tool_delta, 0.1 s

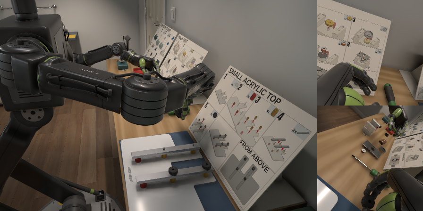R 84 450 773, 0 100 2, -33 -2 94, 19, tips 14 31 123, 24 65 125, 6 65 124, -10 43 56, -22 42 51. L -27 397 1050, 36 58 -73, -90 0 -44, 20, tips 15 -29 124, 24 -64 125, 6 -64 125, -10 -40 67, -21 -39 60. Base. Camera 544, 0 47 88, 100 0 0

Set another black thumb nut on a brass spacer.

R502475499501500481485t503524491i498488496m500487495r500500500l500500500 L500500500500500500501t500500500i500500500m500500500r500500499l500500500 B500500500
